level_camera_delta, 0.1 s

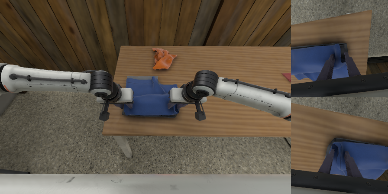R 137 516 315, -13 95 29, -99 -13 -3, 35. L -93 516 316, 13 95 30, -99 12 4, 35. Base. Head 0 55. Camera 1353, 0 81 58, 100 0 0

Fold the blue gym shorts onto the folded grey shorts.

R508500501500501497500 L492500500500499503500 B500500500
